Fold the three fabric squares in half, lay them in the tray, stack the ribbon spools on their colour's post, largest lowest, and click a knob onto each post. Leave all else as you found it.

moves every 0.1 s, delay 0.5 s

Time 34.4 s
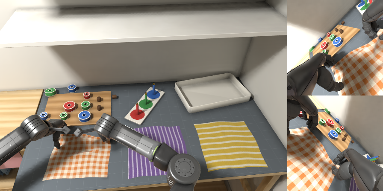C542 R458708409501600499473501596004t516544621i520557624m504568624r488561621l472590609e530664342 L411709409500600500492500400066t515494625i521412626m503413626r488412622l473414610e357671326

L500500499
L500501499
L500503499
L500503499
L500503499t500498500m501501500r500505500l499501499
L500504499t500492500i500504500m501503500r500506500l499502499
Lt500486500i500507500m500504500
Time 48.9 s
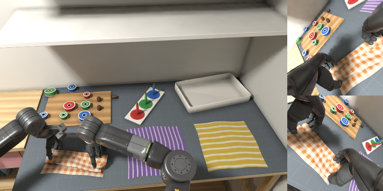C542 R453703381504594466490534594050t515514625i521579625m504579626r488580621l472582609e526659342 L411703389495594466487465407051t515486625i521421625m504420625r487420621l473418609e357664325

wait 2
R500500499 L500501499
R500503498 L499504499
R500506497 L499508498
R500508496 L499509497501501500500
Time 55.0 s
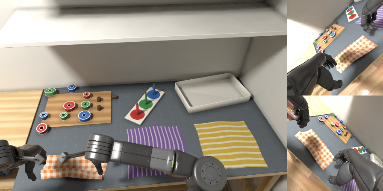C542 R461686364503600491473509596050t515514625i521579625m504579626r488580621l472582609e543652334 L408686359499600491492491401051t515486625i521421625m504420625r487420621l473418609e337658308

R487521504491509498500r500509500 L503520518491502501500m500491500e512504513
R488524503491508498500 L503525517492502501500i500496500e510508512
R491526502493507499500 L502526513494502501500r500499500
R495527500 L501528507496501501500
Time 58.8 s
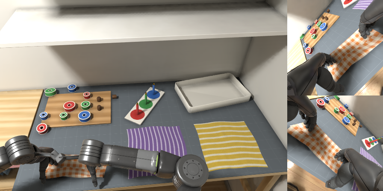C542 R455708368503597477487523596079t515499625i521593626m504593625r488594622l473593608e535662340 L410708371497597477489477403077t515500625i521408626m504407625r487405621l473406607e343668316

R501501505i500505499m501505500 L500502507m500496500
R501501503 L500502505i500494499
Rm500506500 L500502502499500500500m500496501
Li500493499
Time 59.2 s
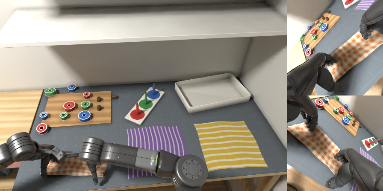C542 R455708371503597477487523596078t515499625i521592626m504592625r488594622l473593608e534662340 L410708374497597477489477403078t515500625i521407626m505406625r487405621l473406607e344668317

Rm499505500 Li500494499
Rm499505500 Li500495499
Lm499496501
Ri500502500 Li500497499m499496500
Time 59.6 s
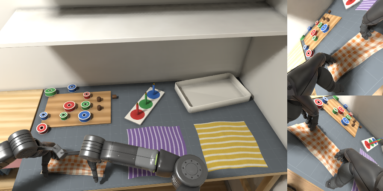C542 R455708372503597477487523596080t515499625i521594625m505593625r488594622l473593608e534662341 L410708376497597477489477403079t515500625i521407626m505406625r487405621l473406607e345668318

Li500498499
Li500500499
R501502501m500505501 L499502500i500501500
R501502502 L499502502
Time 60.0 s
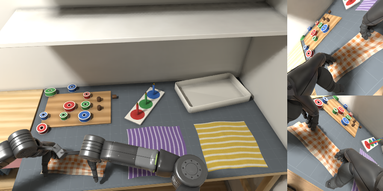C542 R455708372503597477487523596081t515499625i521595625m504594625r488594622l473593608e534662341 L410708376498597477489477403081t515500625i521403625m504406625r487405621l473406607e345668318

R501502504i500501500m500504501 L500502505i500502501
R501502506 L500502508
R501502507 L500502510i500501500
R502502507m499506500 L500502510
R502502507 L500502510i500498500m499494501
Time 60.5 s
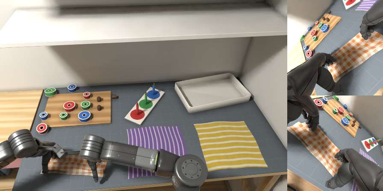C542 R455708373503597477487523596081t515499625i521595625m504594625r488594622l473593608e534662341 L410708377497597477489477403081t515500625i521403625m504406625r487405621l473406607e345668318

R502502507i500501500 L500501510i500497500
R501502506m500506500 L500501509m500493501
R501502505 L500502507m500493500
Rm500507500 L500502504
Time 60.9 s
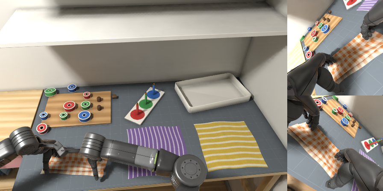C542 R455708375503597477487523596080t515499625i521595625m504593625r488594622l473593608e533662341 L410708380497597477489477403078t515500625i521407625m504407625r487405621l473406607e347668319

L500502502m500493500
hold
Ri501501500 Lm500493500
Lm500492500
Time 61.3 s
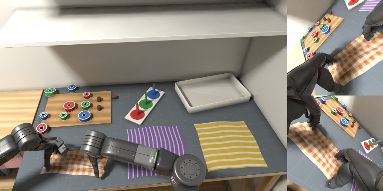C542 R455708377503597477487523596080t515499625i521594626m504594625r488594622l473593608e533663341 L410708383497597477489477403079t515500625i521406625m504407626r487405621l473406607e349668321

R501501500t500501500i500498500m500500501r500497500l500496501 Lt500499500i500502500m500499500r500503500l500503501
R501499500t500507500i500493500m500492500r500492500l500491502 L500499500t500493500i500508500m500507500r500509500l500509502
R500496501t500511500i500489500m500488500r500488500l500487501 L500497500t500490500i500512500m500512500r500512500l500512501
R500492500t500510500i500489500m500488500r500488500 L500492499t500490500i500512500m500512500r500512500l499509500
R500487500t500510500i500489500m500488500r500488500l499496498 L500487499t500490500i500512500m500512500r500512500l499506499
R500487501t500510500i500488500m500488500r500488500l499494499 L500486502501500500500t500491500i500512500m500512500r500512500l499508499
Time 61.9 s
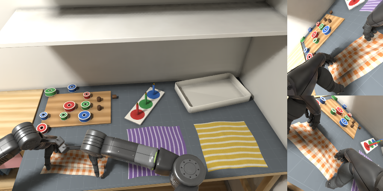C542 R455708377503597477487523597080t515499625i521594626m504594625r488594622l473592608e533663341 L410708384497597477489477403079t515500625i521406625m504407625r487406621l473407608e349668321

R500491504501500500500t500510500i500488500m500488500r500488500l500489500 L500490504502500500500t500491500i500512500m500512500r500512500l500510500
R500495506503501500500t500510500i500487500m500488500r500488500l500488500 L500495505503500500500t500490500i500512500m500512500r500512500l500511500
R499498505504501501500t500511500i500494500m500495500r500495500l500495500 L500498505504500500500t500489500i500505500m500505500r500505500l500505500
R499499504505501501500t500511500i500494500m500494500r500496500l500497500 L500499504504500499500t500489500i500505500m500505500r500504500l500504500
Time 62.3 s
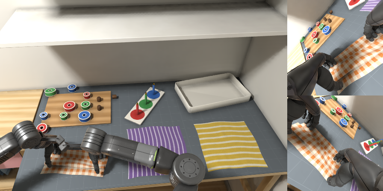C542 R455705378503597477487523596054t515511625i521580626m504580625r488579622l473578609e533661341 L410706385497597476489476403053t515488625i521421625m504421625r487421622l473421610e349667321

R500500503505501501500t500504499i500496499m500497499 L500499503504500499500t501496499i500504499m500503499
R500500503504502500500t500502500i500497500m500498500 L500500503504500499500t500498500i500502500m500502500
R500499503504502500500t500503499i500498499 L500500503505500500500t500497499i500501500m500501500
R499499503504501500500t501509498i500496499m500498500 L500500503505500500500t501491498i500503499m500502499
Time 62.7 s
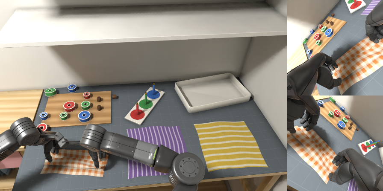C542 R455703380502598479488521597027t515524625i521566626m504566626r488565622l472566609e532660341 L410703387497598480489480403026t515476625i521435626m504435626r487435622l472433609e350667321

R500499503505501501500t500502500i500499500m500499500 L500499502505500500500t500498500i500501500m500501500
R500500503505501501500i500502501 L500499502505500499500i500499500
R500500502505502501500t499497501 L500499502505500499500e497500498
R500500502505502500500 L499499503504500499500
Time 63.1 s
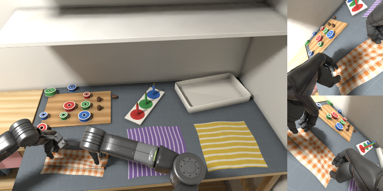C542 R455703382502599485490515598018t515530624i521562625m504563625r488563622l472565609e532660341 L410703388498599485489485402018t515470624i521437625m504437625r487437622l472435610e349667321

R500499502504501500500t500499500 L500499503504500500500t500501500
R500499503504501500500 L500499502505500500500
R500500503504501501500 L501500502505500500500
R500500502504501501500 L500500502504500499500
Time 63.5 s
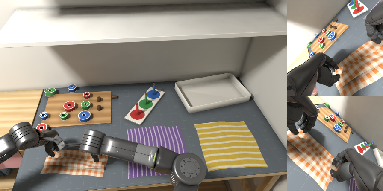C542 R454703384500600491491509599015t515532624i521562626m504562625r488563622l472565609e533660341 L410703390499600491489491401015t515468624i521438625m504438625r487437622l472435610e347668320

R500500501503501500500
L500499500501500500500
hold
hold
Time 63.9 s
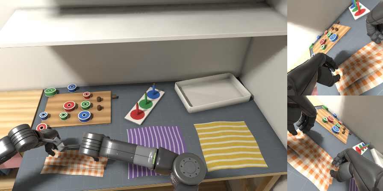C542 R454703385500600497493503600016t515531624i521562626m504562625r488563622l472565609e533661341 L410703391499600497489497401016t515469624i521438625m504438625r487437622l472435610e346668319

R500502499 L501502498
R500505500 L501506498
R500511501 L500511497501500500500
R500513502501500501500 L500513497
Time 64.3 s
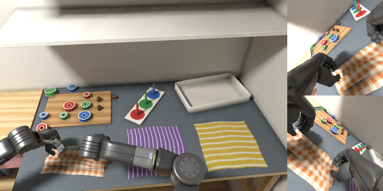C542 R454704386500600499494501600016t515531624i521562626m504562625r488563622l472565609e533661341 L410704392500600499489499401016t515469624i521438625m504438625r487437622l472435610e346669319

R500512502 L500512497
R500508501 L501508497
L500504498
hold
hold
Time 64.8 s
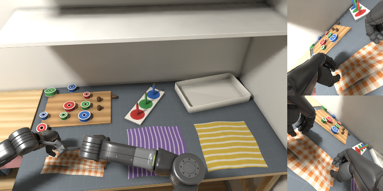C542 R454707386500600499494501600016t515531624i521562626m504562625r488563622l472565609e533662341 L410707391500600500489500401016t515469624i521438625m504438625r487437622l472435610e345671318

hold
R500500499
hold
R501501499 L501500499
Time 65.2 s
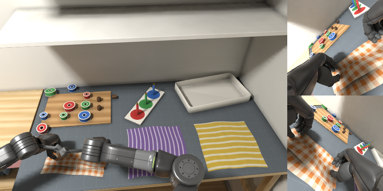C542 R454710387499600500494500600016t515531624i521562626m504562625r488563622l472565609e533664341 L410710391500600500489500401016t515469624i521438625m504438625r487437622l472435610e344672318

R501501499 L501501499
R501502499 L501502499
R500502500 L500502499m500499500
R500502500
hold
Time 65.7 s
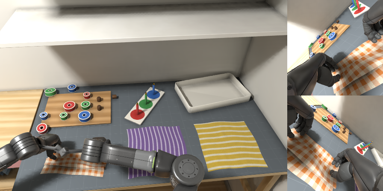C542 R454710387499600500494500600016t515531624i521562626m504562625r488563622l472565609e533664341 L410710391500600500489500401016t515469624i521438625m504438625r487437622l472435610e344672318

hold
hold
R501502499t500494500i500506499m500506500r500505500l500505500 Lt500508500i500494500m500493500r500494500l500494500
R501502497t500487500i500513499m500514500r500511500l500510500 L500501498t500515500i500488500m501485500r500489500l501490500
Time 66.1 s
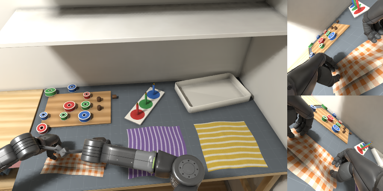C542 R454710387499600500494500600016t515531624i521562626m504562625r488563622l472565609e533664341 L410710391500600500489500401015t515468624i521438625m504438625r487437622l472435610e344672318

R501501496t500479500i500520499m500521499r500514500l500513500 L500501496t500523500i500483501m501478500r500486500l500487500
R501501495t500471499i500518500m500526499r500517500l500517500 L500501495t501528499i500478500m501472500r500482500l500483500
R501501496t501468498i500520500m500531498r500518500l500516499 L499501496t501530497i500473499m500469498r500482500l500485499
R502501497t501469496i499523499m500531497r500518500l500515497 L499501497t501530496i500467497m500471496r500482500l501487497
R501500496t501473494i499523498m500518499r500515499l500513495 L499500496t500516498i500470494m499485499r500486500l500487495
R501499494t500480494i500507501m500502502r500511499l500510495 L500498495t499499502m499499502r500489500
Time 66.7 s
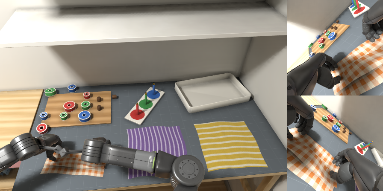C542 R454710386499600500493500600035t515523624i521575625m504571624r488573622l472575610e533664341 L410710390500600500489500401038t515481624i521428625m505427624r487426622l473425610e344672318

R501498494t500494498m500495503l500506497 L500497494i500503502m499506504
R501499495t499510505m500494503r500503500l500501500 L500499495i500512505m500506502l500497499
R500501496t499515506m500497501l501499501 L500501496t500497501i500512505l500498499
R500502496t499513505l500501500 L500502496
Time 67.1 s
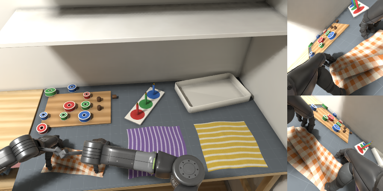C542 R454711385500600500494500600096t516484621i520603624m504608622r488596622l472595607e533664341 L409711389500600500489500401096t516516621i521391622m505391622r487403622l473406607e343673317

R500503495t500506502m500499500r500498500l500499500 L500503495t500494501i500501500m500502500r500504500l500502501
R501502495t500509503i500496501m500495501r500494500l500497502 L500502495t500489502i500502501m500504501
R501502495t500514503i500493501m500493501 L500502495t500487502i500503501m500506501r500504500l500501501
R501502495t500514503i500493501m500493501 L500502496t501492502i500502501
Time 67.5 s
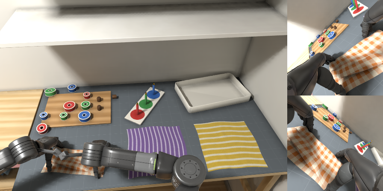C542 R454711384499600500494500600096t515485622i521602625m504604625r487602621l472600605e534664341 L409711388500600500489500401096t515509624i521396625m504397625r487397622l472399604e342673316

R500502495t500508502i500497501r500498500l500499500 L499502496t501496501i501500500m500504501
R501502496t500504501i500501500 L499502496t501499500i500498499m500502500
R501502496t501501500m500498500 L499502495t501501499
R501502495t501499500i500502499 L500501495t500503499m500501500
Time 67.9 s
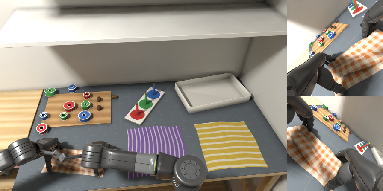C542 R454711382499600500494500600092t515494625i521598626m504604625r488597621l472597606e534664341 L409711386500600500489500401090t514503625i521399626m504397625r487401622l472402606e342673316

R501501494t500497499m500499500 L500501494i500496499m500501500r500501500l500501500
R501501494l500500501 L500501494m500502500r500502500
R500501494t500495499r500499500 L500501494
R500501494l500499501 L500500494
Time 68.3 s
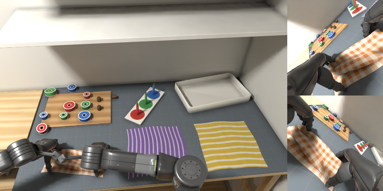C542 R454710381499600500494500600085t515498626i521597627m504601625r488596621l472596606e535664341 L409711385500600500489500401084t515500626i521402626m504399625r487402622l472402606e341673315

R500501494 L500500494l500500501
R501501494 L500501494
R501501494t500496499m500499500 L500500495
R501501494 L499500495
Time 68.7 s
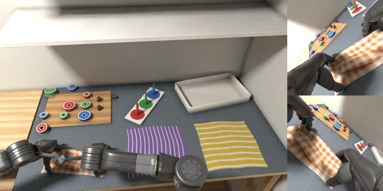C542 R454710380499600500494500600084t515500626i521598626m504600625r488595621l472596606e535664341 L409711384500600500489500401085t515499626i521398626m504400625r487404622l472403606e341673315

L499501496
hold
Lt500503499
hold
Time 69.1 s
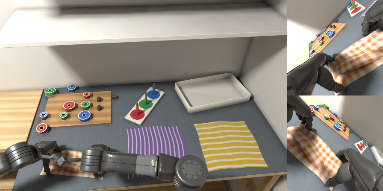C542 R454710378499600500494500600085t515499626i521598626m504600625r488595621l472595607e535664340 L409711382500600500489500401087t514501625i521398625m504400625r487404622l472403606e340673314

hold
Lt500501500
hold
Rt500498500 L501500499t500498500i500501500
R500498499t500503500i500497500m500498500 L501498500t501493501i500504501m500503501
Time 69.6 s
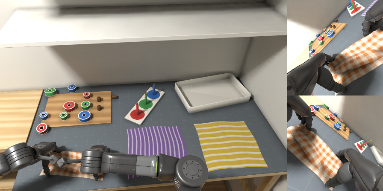C542 R454710377499600500494500600086t515498626i521598626m504599625r488595621l472595607e535664340 L408711381500600500489500401088t515502625i521398625m504400625r487404622l472403606e339673314

R500495500t500509501i500494501m500497501 L500495501t501488502i500506502m500505501
R500491502t501511501i500494501m500496501 L500490503t501486501i500507501m500506500r500501500l500501501
R500487504t501509500i500495500m500497500r500498500l500499500 L500485504t500489500m500504500
R500485505t500506500m500498500 L500483505i500503500m500502500r500502500
R500484505t500504500i500497500m500498500r500497500l500499501 L500484505t500495499i500501499m500504500r500504500l500502501
R500484505t500504499i500497500m500496500r500496500l500498501 L501485505t500496499i500500498m500505500r500505500l500502501
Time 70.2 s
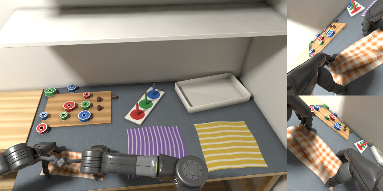C542 R454710377499600500494500600083t515499626i521596626m504598625r488595621l472595607e535663340 L409711381500600500489500401084t515500625i521400626m504401625r487404622l472403606e340673314

R501484505i500497500 L502484505t500495499i500501498m500506500r500505500l500503501
R502485504t500502499i500497500m500497500r500497500l500497501 L503484505t500494499i500504498m500506500r500506500l500506501
R502488503t499491499i500502499m500497500r500495500l500492501 L503487505t499503500i501490498m500504500r500503500l500504501
Rt499496499i500497499m500492500r500494500 Li501494499m500505500r500505500l500506500
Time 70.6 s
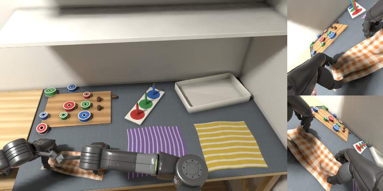C542 R454706379499600500494500600066t515511626i521590626m504594626r488593621l472594607e535661340 L408706383500600500489500401063t516487626i520412628m504406625r487406622l473406607e341671315

Rt500499499i500493499m500490500r500494500l500494500 L501497500i500502499m500505500r500505500l500505500
Ri500496500m500495500r500495500l500497500 Li500509500m500505500r500505500l500504500
Rt500503500i500496500m500496500 Li500510500r500504500
Lt500497500i500499500
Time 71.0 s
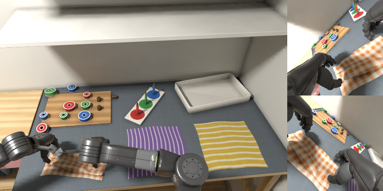C542 R455700381499600500494500600059t515514625i521586626m504590626r488589621l472590609e534659340 L409700385500600500489500401051t516481624i520415627m504414625r487413622l473412609e343668316

Rm500497500r500498500l500499500 L501499500t500499500i500500499m500503500r500502500l500502500
R501500501t500502500 L501499503500501500500t500496500i500505500m500505500r500505500l500505500
R502502504500499500500t500507499i500496499m500497499 L501500507500503500500t500496500i500511500m500505500r500505500
R504504507500498500500t500501500i500499500m500499500 L501502511500504500500t500496500i500510500m500505500r500505500l500505500
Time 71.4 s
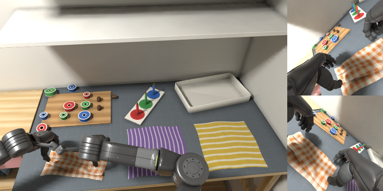C542 R455699382499600500494500600055t515511624i521582626m504582626r488581621l472582609e534659340 L409699386500600500489500401053t515486625i521415626m504420625r487418622l473418609e343668316

R504506508500498500500t500501500 L502503514500505500500t500497500r500503500
R504508507500498500500t500498500m500501500 L502505515500505500500t500496499i500501499
R503510505 L502507514500505500500t501491498i500504499m500503499
R502511502500499500500 L501511510500504500500t500499500i500501500m499500500
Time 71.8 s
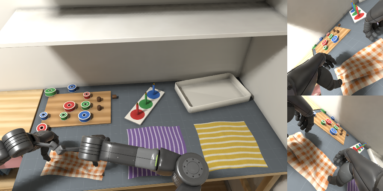C542 R455700382499600500493500600050t515514625i521579625m504579626r488579621l472581609e534659340 L409699387500600500488500401046t515483625i521419626m504424625r488423622l473421609e344668317

R501512500 L501513506t500502501m500499500
R500512499 L501515502501501500500
R500512499 L501515500t500502500
R500509499 L500513499
